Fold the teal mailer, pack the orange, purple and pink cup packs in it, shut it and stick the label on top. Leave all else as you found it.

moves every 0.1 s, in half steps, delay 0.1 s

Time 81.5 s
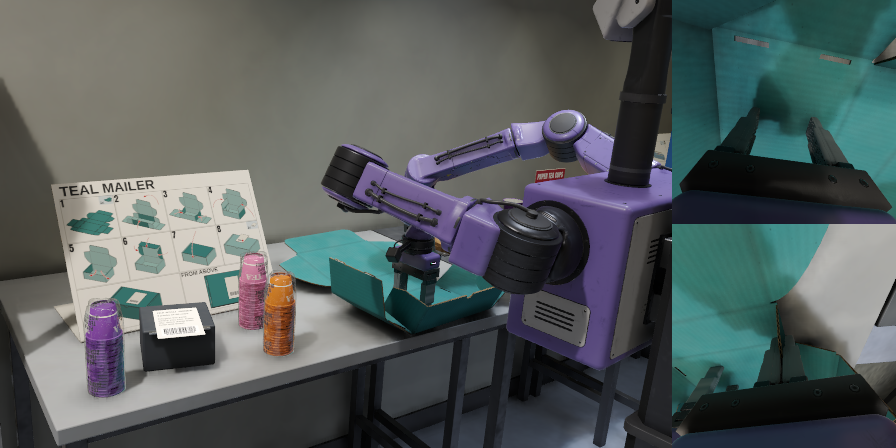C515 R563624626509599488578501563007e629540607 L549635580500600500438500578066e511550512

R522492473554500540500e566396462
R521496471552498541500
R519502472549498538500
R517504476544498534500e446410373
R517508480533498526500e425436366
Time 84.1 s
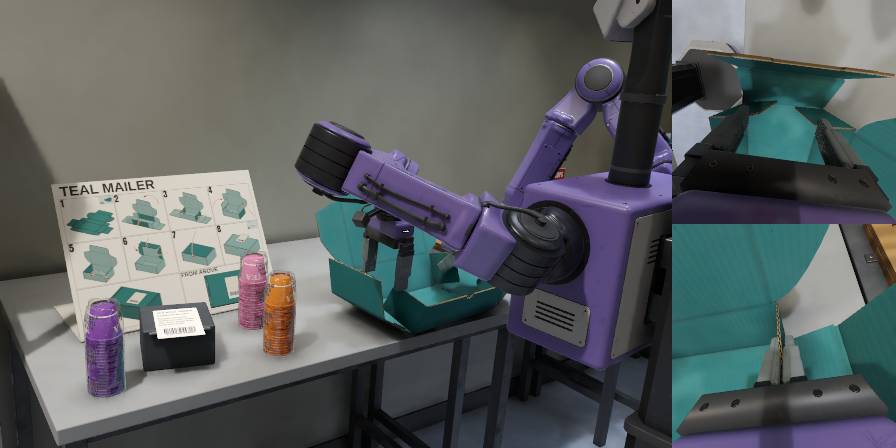C515 R571623616455570556578500563007e636511589 L531612561498600504444496583093e502538483

L496512502501504502500
L496516505
L494520510501500502500
L494520514504494503500
L495520516504490503500
L497520515506490504500
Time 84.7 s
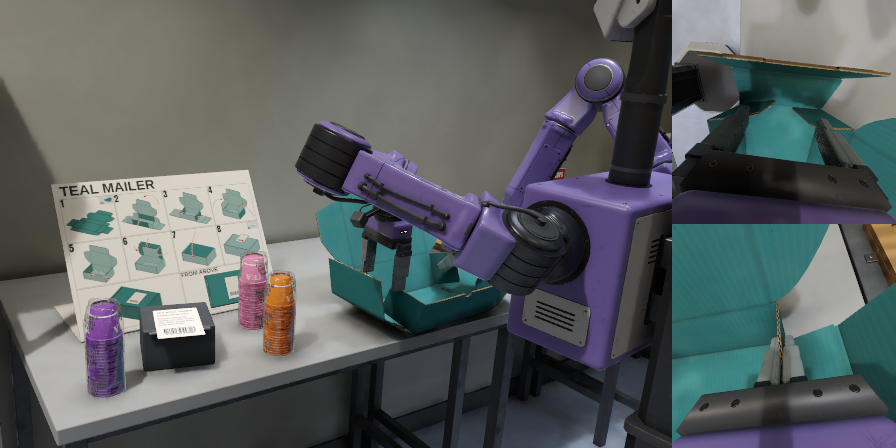C515 R571623616455570556578500563007e636511589 L530613562497600504444495583093e502538485

L497520513506490504500
L500522509504490503500
L500524504497492499500
L500520504493496495500
L503520505
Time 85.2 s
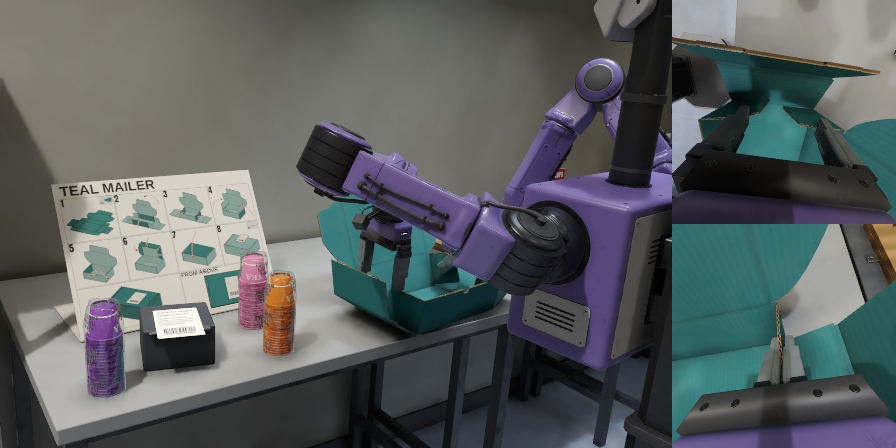C515 R571623616455570555577500563007e636511589 L530614565496600505439493579093e502539486

L505522509
L507524510
L510524511
L511524512
L511524512
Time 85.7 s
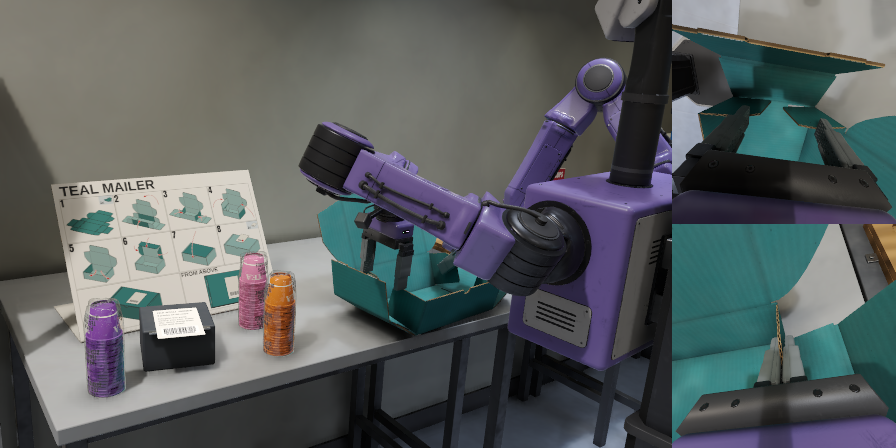C515 R571623616455570556577500563007e636512589 L531613566497600504439495579092e503539488

L510524511
L506524508
hold
hold
hold
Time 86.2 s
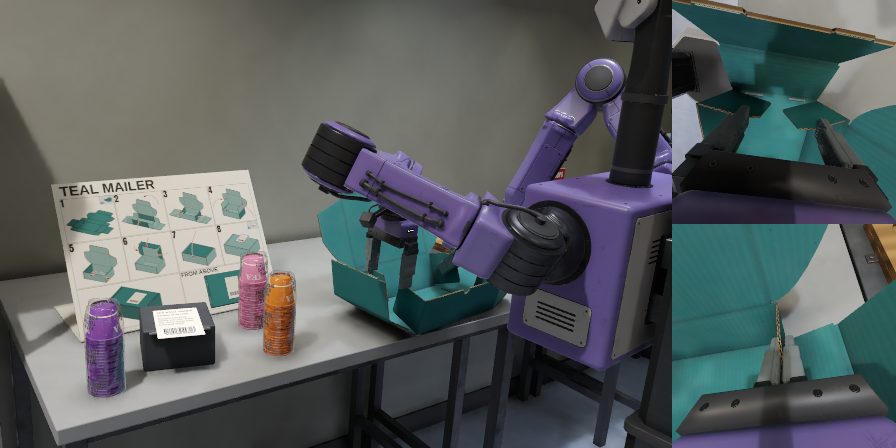C515 R571623616454570555577500563006e636512589 L534614568497600504439495579093e503539491

R497504504500500500500 L497522499
hold
hold
hold
R496502502500500500500
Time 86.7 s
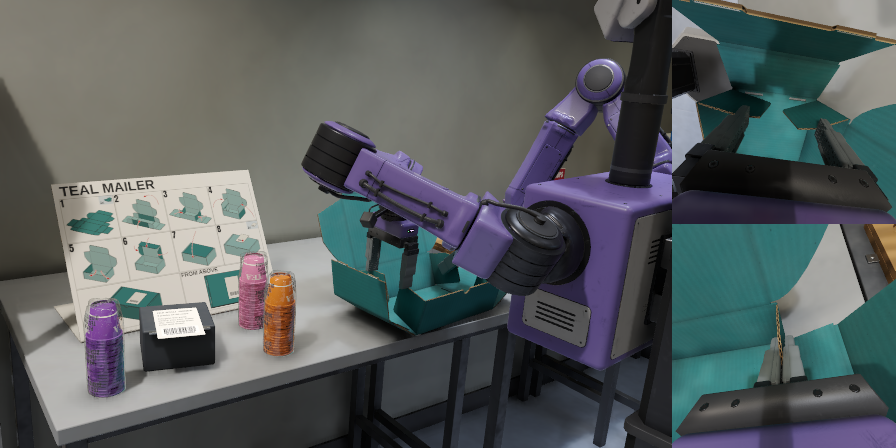C515 R571623616454569555577500564006e636512589 L534614568497600504439495579093e503539491

hold
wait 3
R496502502500500500518
R498500501499500498500 L496522497497500499500
R504482494492502493500 L496522497
R512462485487502488500
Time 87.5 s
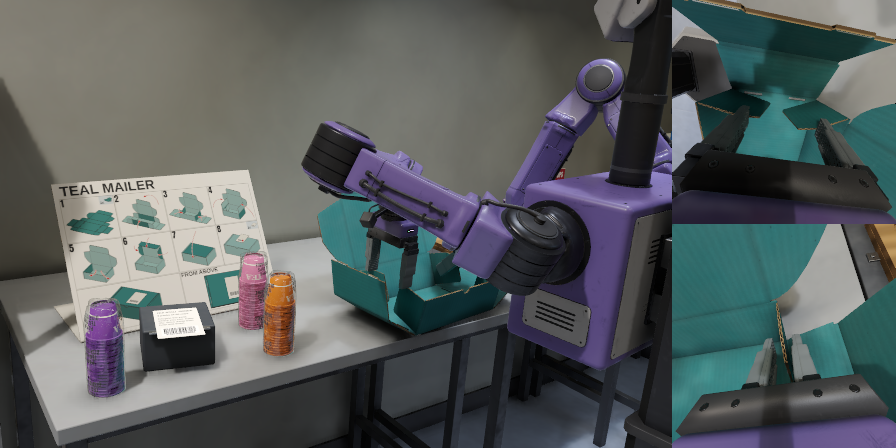C515 R571623616454570555577500564024e637511589 L534614568497600504439495579093e503539491

R522434473484502486500
R529418465482502482497
R535416476481502485500e537434353
R536426491483500489500e575460437
R541438506484500490500
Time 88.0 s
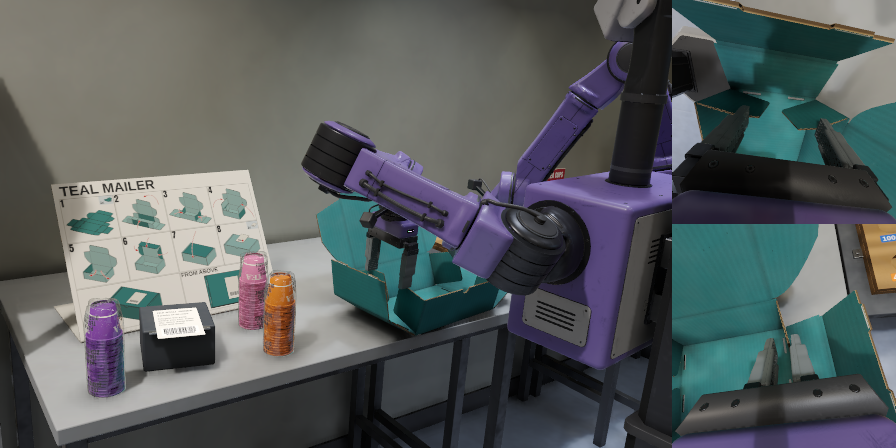C515 R577609610463580547578499563021e643497565 L534614569497600505439494579093e503539491

R557452523482500487496
R576464544478500484500e662542610
R588478563477498481497e658568612
R594490578476498479500e640584599
R585516573477500481500e596578574
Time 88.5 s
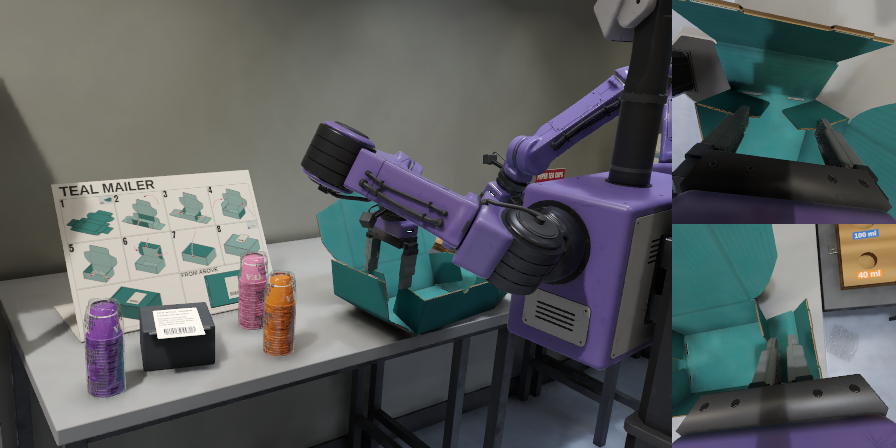C515 R591597616471589535577501564014e674501580 L534614569497600505439494579093e503539491

R562550556483500484500e543558554
R535574534490500489500
R514582513
R491564496496502500503
R470536477491500509500
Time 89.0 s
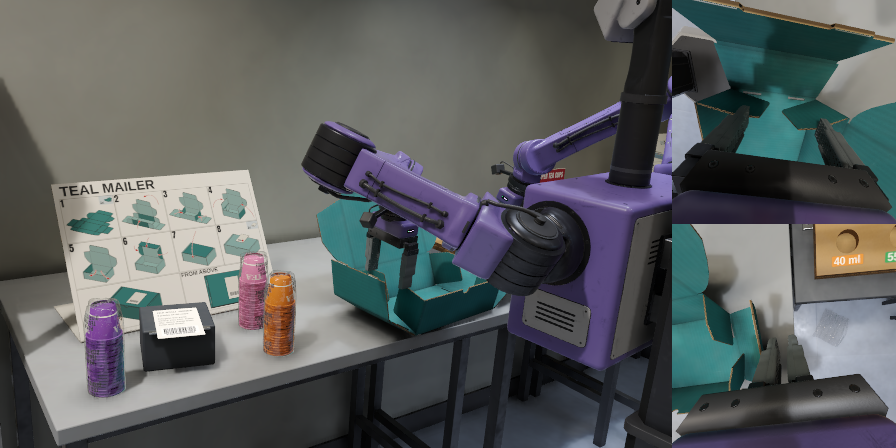C515 R604608627480595524577501564014e684513593 L534614569497600505439494579093e503539491

R453510466488500515500
R446498460485500519500
R449496461483500520515
R452496464481500523500
R457494468480500526523
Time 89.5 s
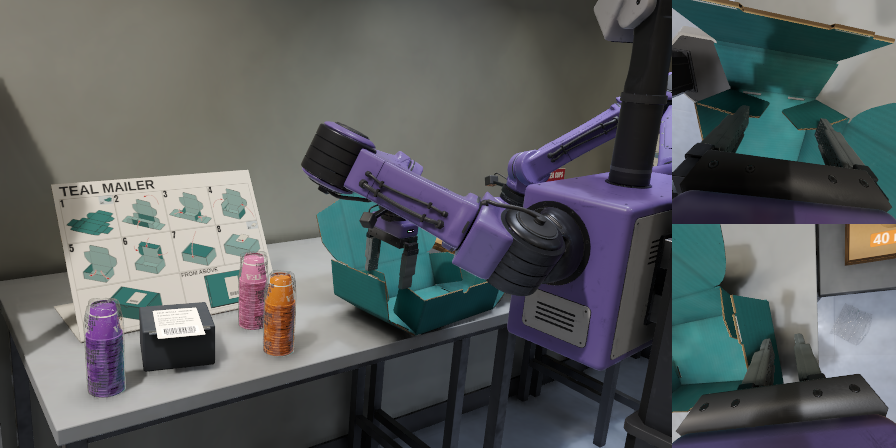C515 R596611620470594515576514563032e682516597 L534614569497600505439494579093e503539491

R461494473476500528500 L499522494495498498500
R472494481481500523500 L501524493495498498494
R484496490 L502526490
L502526490496498500491
R496500500498500501500 L502526490497496499500
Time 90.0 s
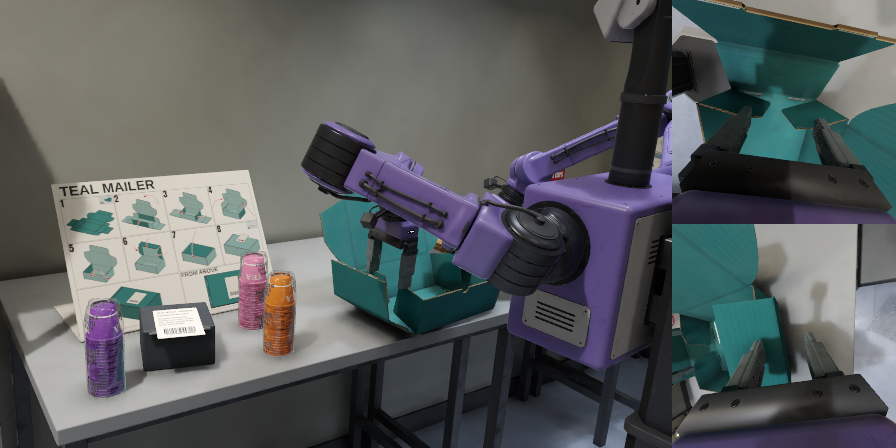C515 R589610614453588502572537559055e688524601 L534614568496600505439494579086e503539491

R496502500 L500526491497496499492
L502528490
L503526492496498500492
L503528489
L503524492497498499494
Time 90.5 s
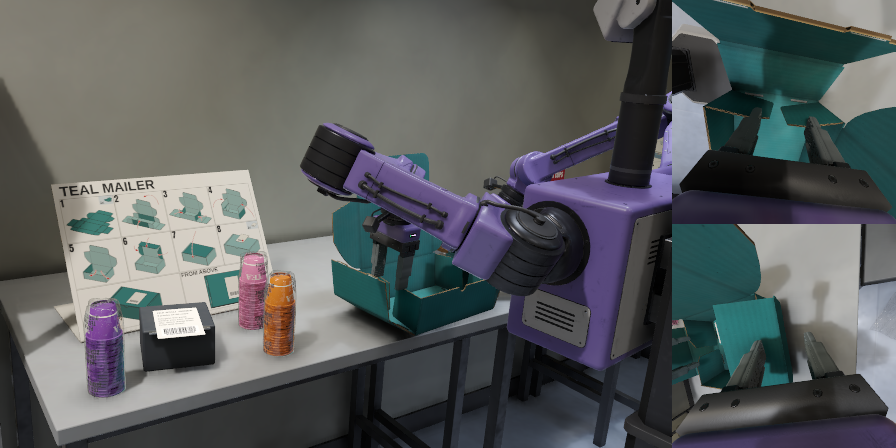C515 R588610614453588501571538559055e688524602 L534615567496600505437493578061e503540490

L502526490
L501522493497498499496
L501522493
hold
hold
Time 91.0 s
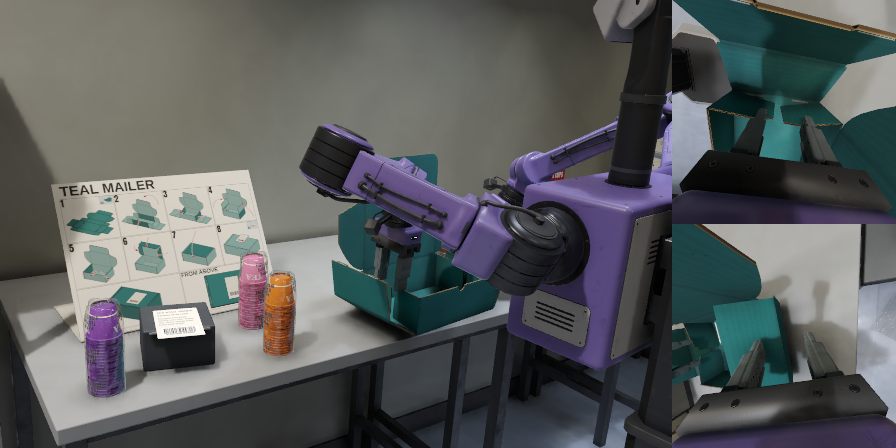C515 R588610614453588501571538559055e688524602 L535616567496600505437493577048e503540490

hold
hold
R496504500
hold
hold
R496502502
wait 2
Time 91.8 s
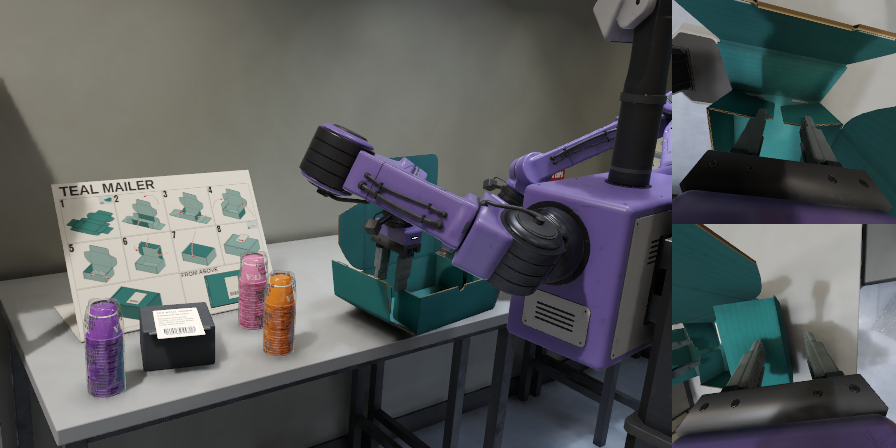C515 R588610614453588501571538559055e688524602 L535616567496600505437493577048e503540490

R488510495492500511526
R480520488483500520520
R472526481479500524500
R468524476482500523491
R463520472
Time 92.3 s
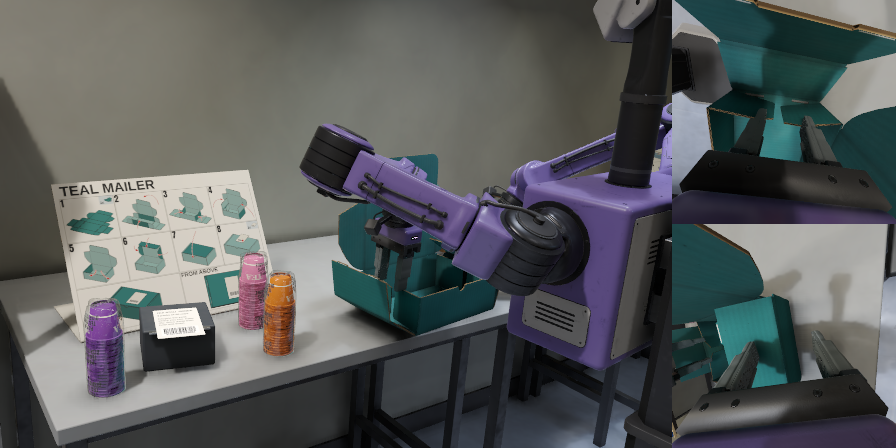C515 R585613611443582492566551555066e690530605 L535616567496600505437493577048e503540490

R459516469497500504496
R458512465504498494500
R458510465508498489500
R469514475513500482500
R483518489518500477500
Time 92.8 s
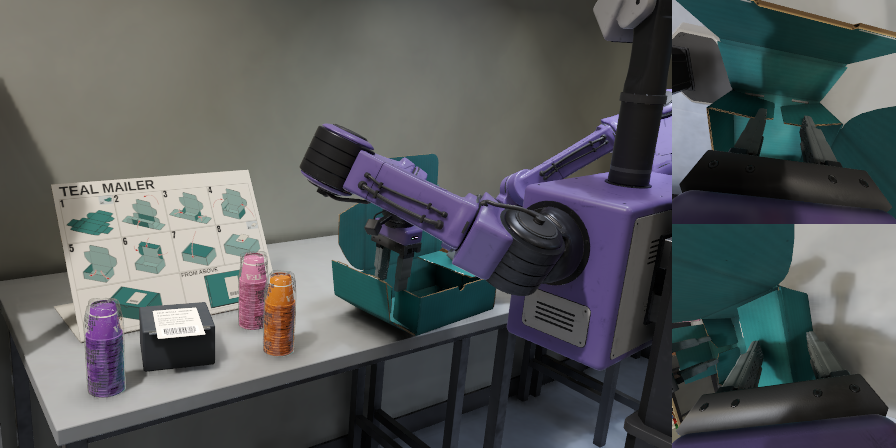C515 R576616604443582493566551555062e679526606 L535616567496600505437493577048e503540490

R494520496519500477500
R497520499521500476500
R499522503520500474500
R502526504520500474493
R503530505520500474500
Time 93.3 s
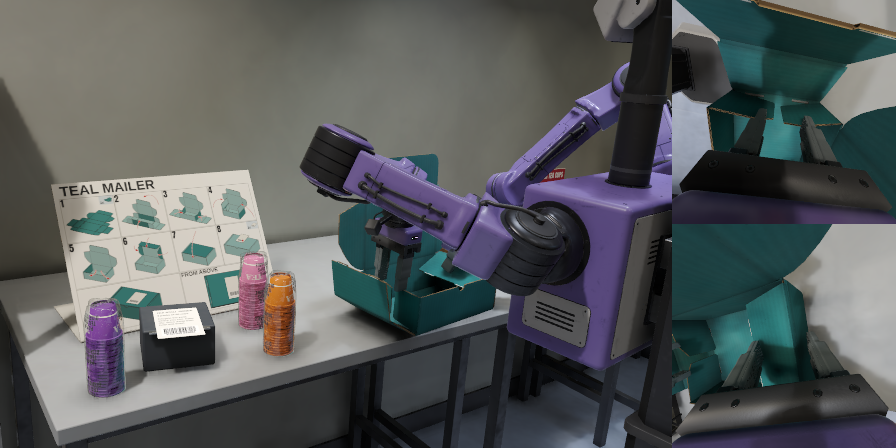C515 R575620603459591506574528562062e658512597 L535616567496600505437493577048e503540490

R506532508520500474489
R510534511520500474500e421490460
R511538512519500477490
R511542512517500485484
R510544511514500493486
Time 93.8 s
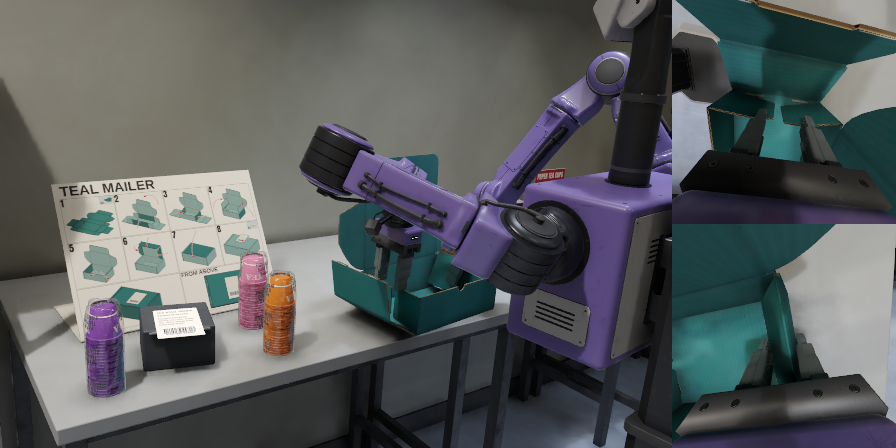C515 R577627605477595521577504564030e641508586 L535616567496600505436493577048e503540490

R508538507
R496494500496500500500 L497502504500500500500
hold
R492482502
hold
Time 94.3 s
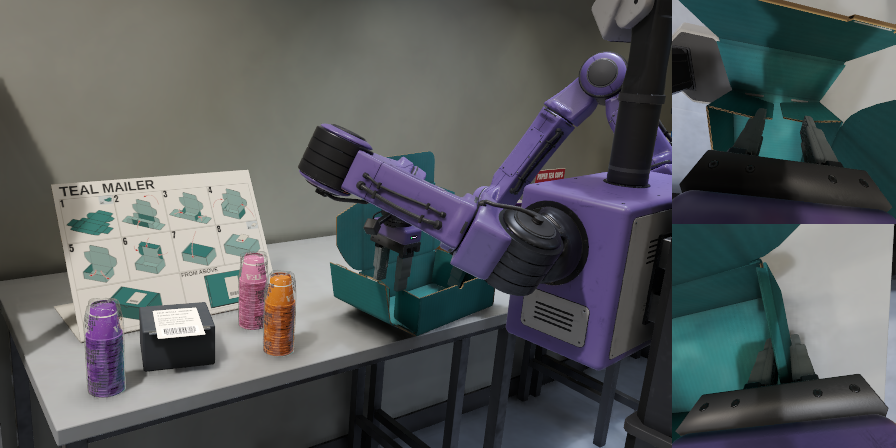C515 R578629605478595523577502564021e637508584 L535616567496600505436494577049e503540490

hold
L497504499
R498502501503500501500 L498506501
R502508504507498501500 L498510501
R504512503509498500500 L498512501500500500503
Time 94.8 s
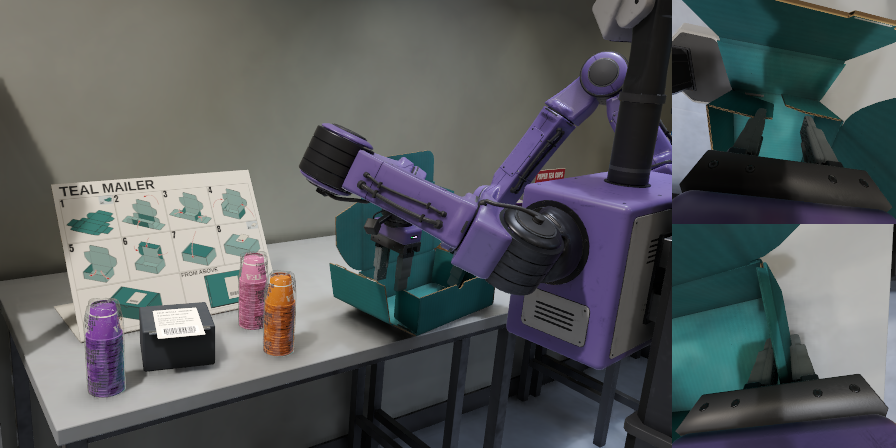C515 R577629605478595523577502564022e637508584 L535616567496600505436494577050e503540490

R504514503 L497510499496500497500
R502514504 L499510498495500496500
R502512504
R502510504500500500490
R502506504500500500490
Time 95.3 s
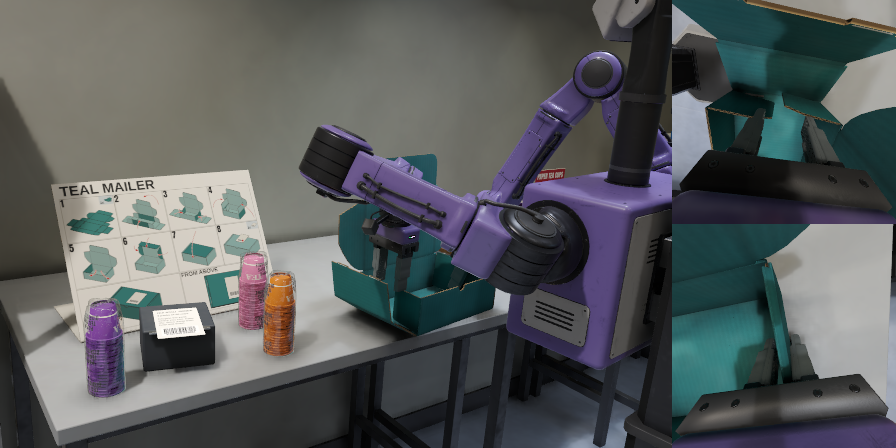C515 R578631606478594526576500565022e632507579 L535617567498600503436497577052e503540491

R502502504500498500490
R499502503503498501492
R499502503503498501492
R499502503503500501493
R498502501502500499493
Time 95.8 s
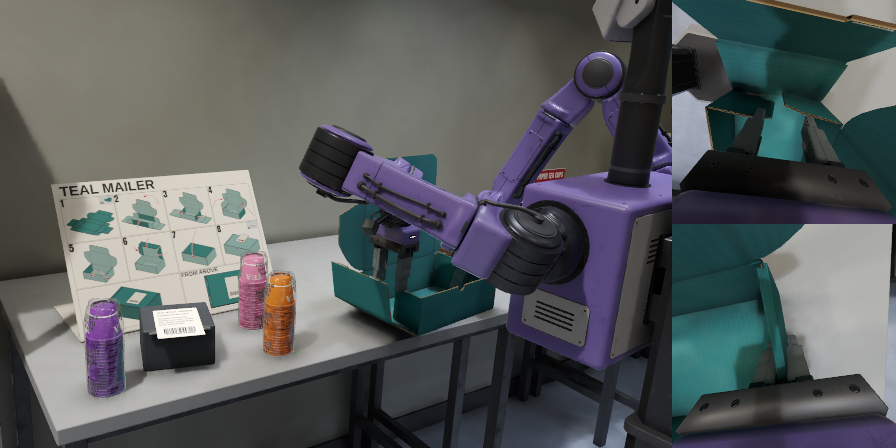C515 R578631606477594526576500565014e632507580 L535617567498600503436497577052e503540491

R498502501502500499493
hold
hold
hold
R496504502501500502508
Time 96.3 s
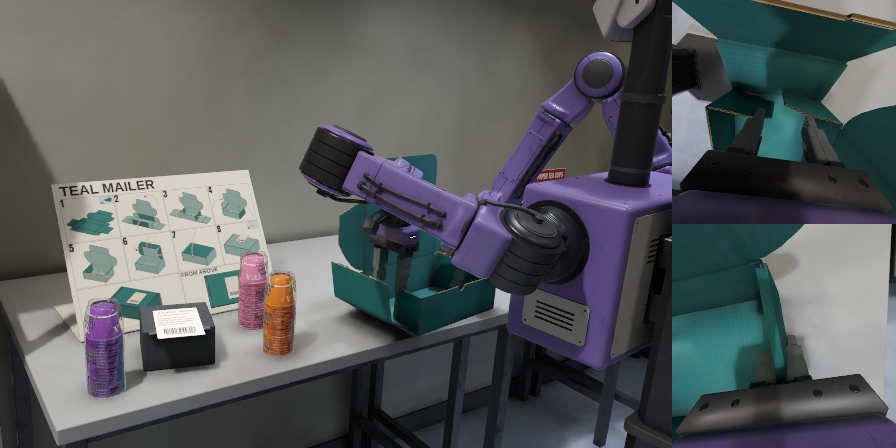C515 R579631606478594526576500565013e632507580 L535617567498600503436497577052e503540491

R495508503
R496514505502500499508
R494518505
R494520505
R494522505500500500508
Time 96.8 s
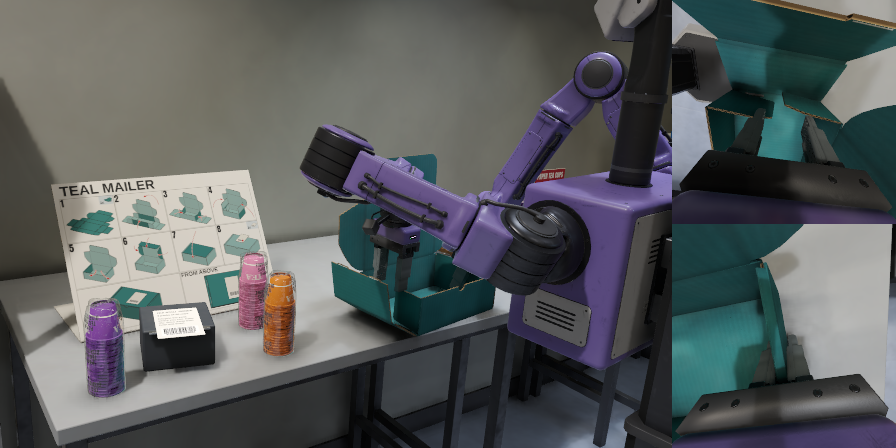C515 R579631606478594526575500566014e631507580 L535617567498600503436496577052e503540491

R493522508
hold
R491518509
R489518510505500504500
R489520510
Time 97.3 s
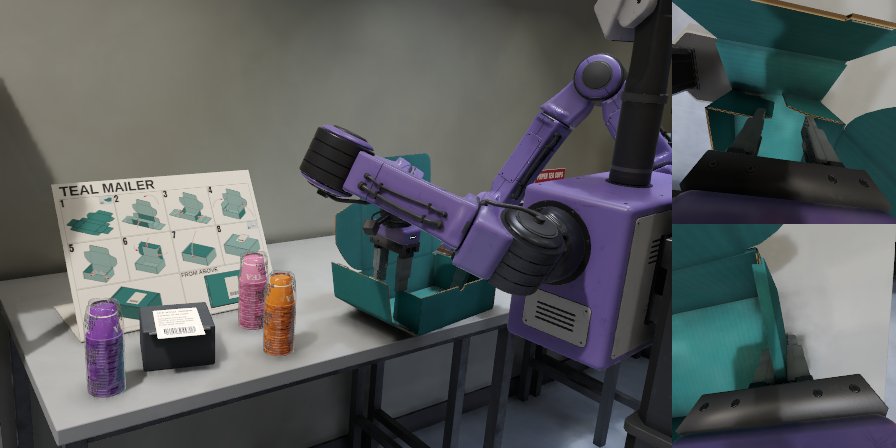C515 R579632606479595524576500565014e633509583 L535617566498600503436496577052e503540491

hold
R488518513507500505510
R488516513507500505504
hold
R488512513
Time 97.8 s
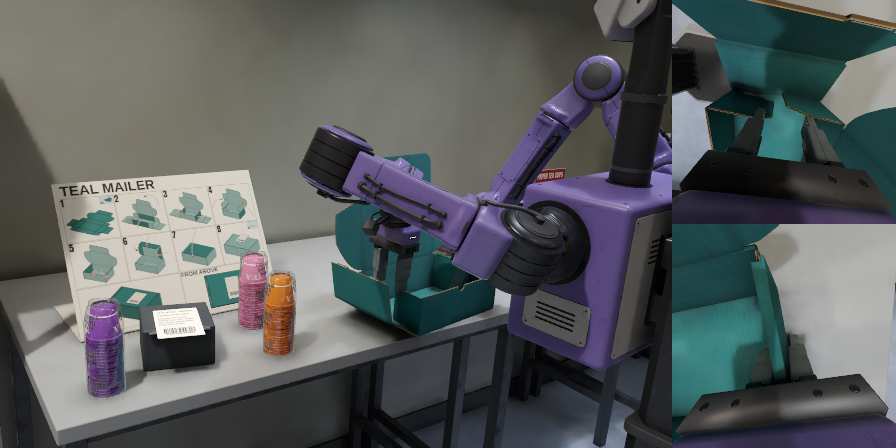C515 R579633605480595523575500566019e634510585 L535617566498600503436496577052e503540491

hold
R489514514
R489516514
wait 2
R495500507510502506500 L502504499494500496504
R499486503510504506482 L502502499489500492500
R501484502
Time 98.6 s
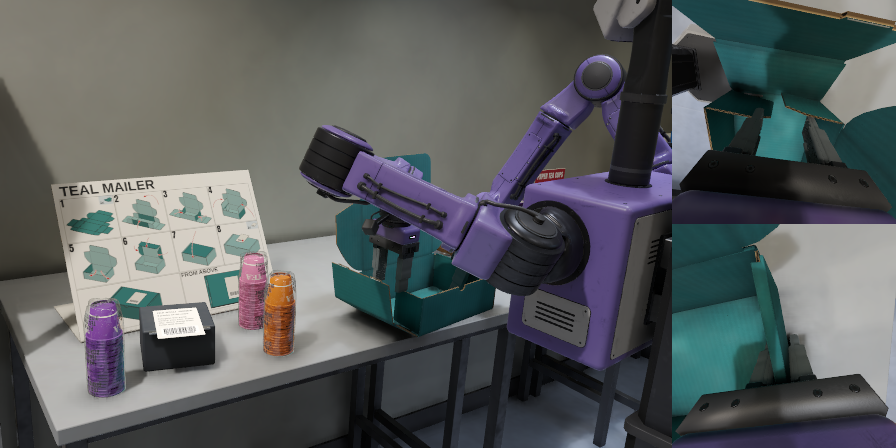C515 R579632605479595523575501566019e634509585 L535617566499600501436499577056e503540491

L504500498495500496500
hold
hold
hold
hold
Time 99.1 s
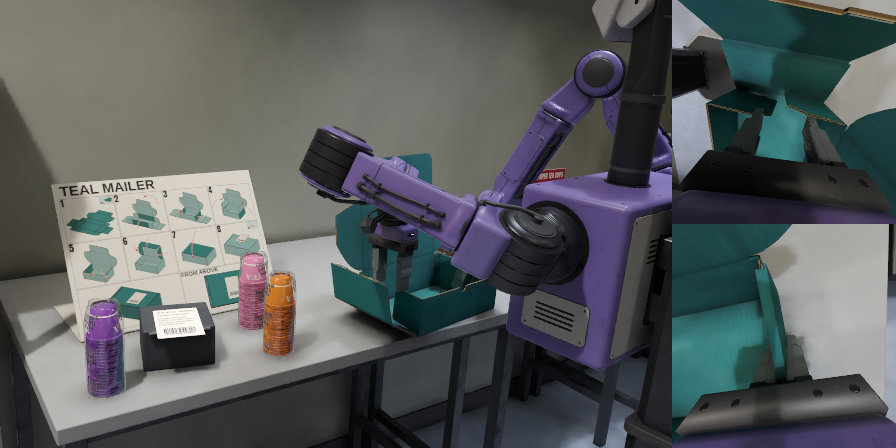C515 R579630605477594527576500565013e631506577 L535617566502600498436503577056e503541492

hold
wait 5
R503500501
hold
hold
R500498500
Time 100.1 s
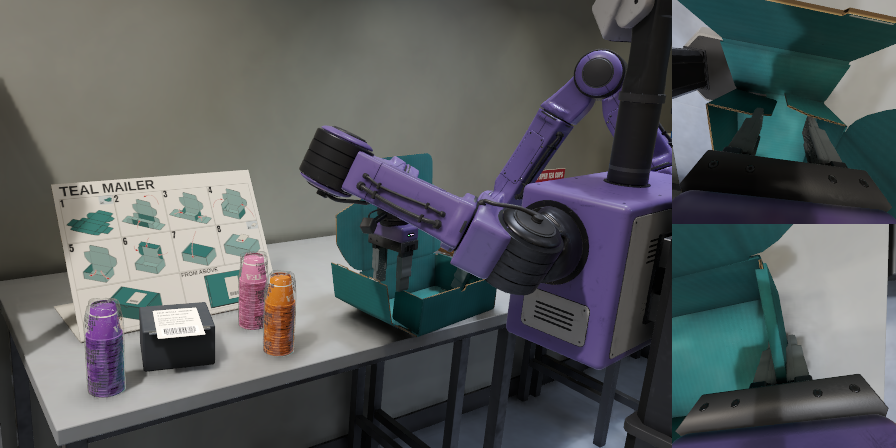C515 R579630605477594527576500565013e631506577 L535617566502600498436503577056e503541492

hold
hold
R498504501501500502508
R497508504
R496512505
R496516505
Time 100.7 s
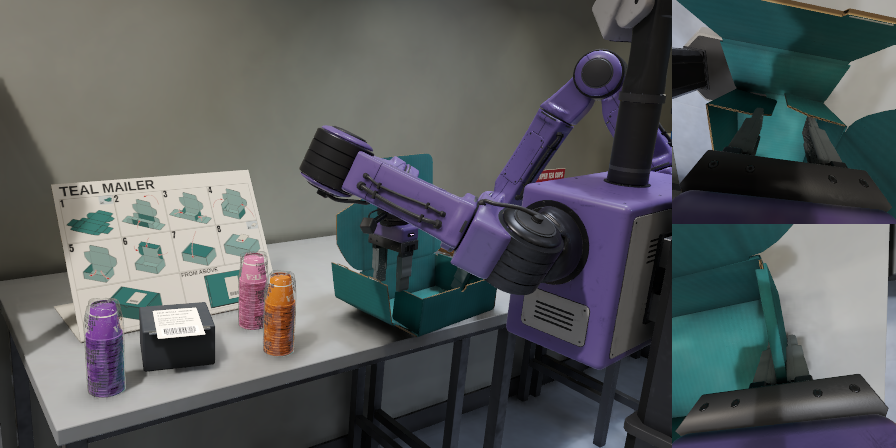C515 R579631605477593527576500565014e630506576 L535617566502600498436503577056e503541492

R495520507
R495520507500500500508
R495520507500502500500
R493520508
hold
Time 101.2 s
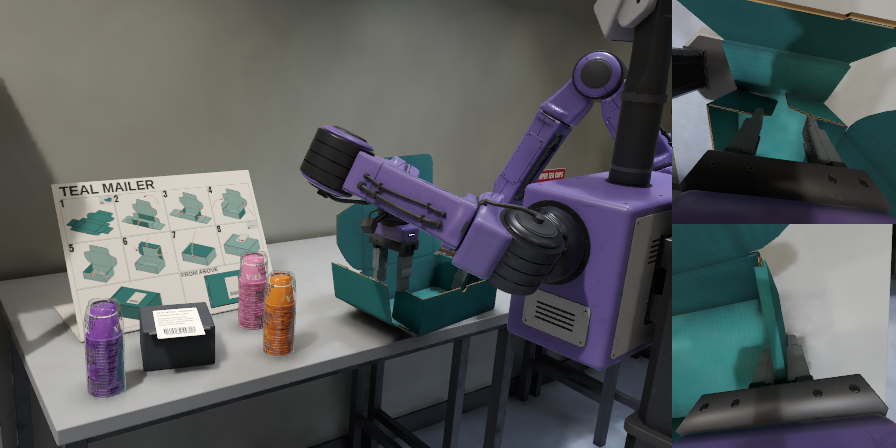C515 R579632605478594526576500565014e631507578 L535616566502600498436503577056e503541492

R492518511
R490518512
R490518512
R490518512
hold
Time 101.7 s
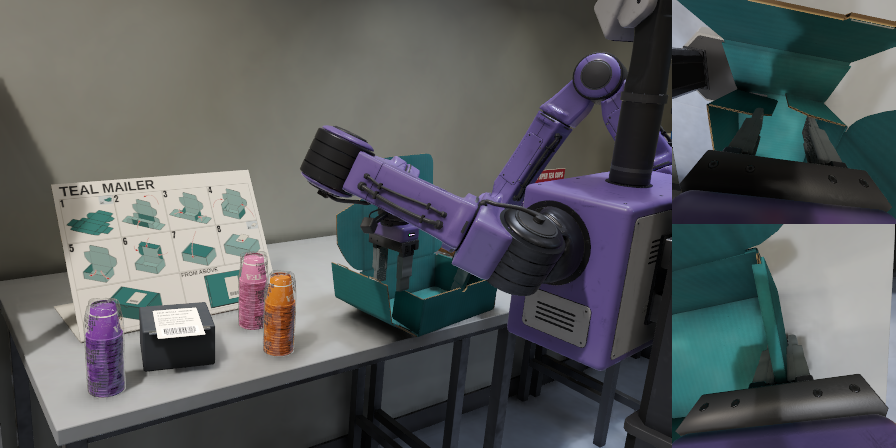C515 R579632605479594525576500565014e632508581 L535616566502600498436503577056e503541492

R488518513
R489518514
R489518514507500505510 L497504504
R491512513507500505504
R496502506500500500500 L496504505
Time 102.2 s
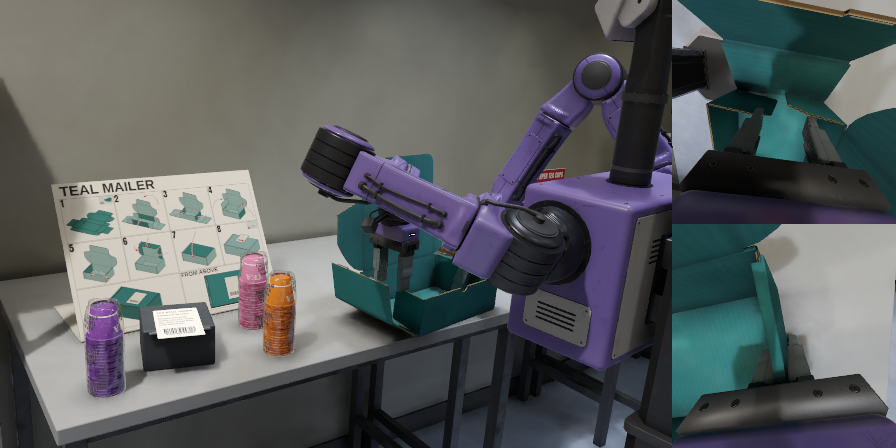C515 R579633604479595523575500566024e632509582 L536616566502600498436503577056e503541492

hold
hold
R492500511512502505497
R494502505509502504496
R496502505
